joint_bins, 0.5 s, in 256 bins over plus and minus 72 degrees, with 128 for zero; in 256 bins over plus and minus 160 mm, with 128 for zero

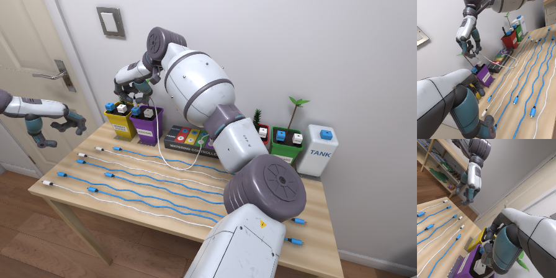R joints 121 20 -64 74 102 -71 -47, 857 99 224, 19 17 -97, -9 98 15, 0, tips 23 45 133, 27 72 136, 9 56 78. L joints 131 73 -86 123 84 -57 20, 679 255 162, 7 -5 -100, -84 54 -9, 35, tips 23 -20 140, 23 -96 141, 9 -54 92. Torso joints 287. Base. Camera 325 -297 578, 74 17 -65, 25 -97 2

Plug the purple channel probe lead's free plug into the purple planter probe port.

129 123 126 113 130 124 110 0 128 128 128 128 128 128 128 128 128 132 131 124 138 112 134 132 75 128 128 128 128 128 128 128 128 128 127 128 128 128
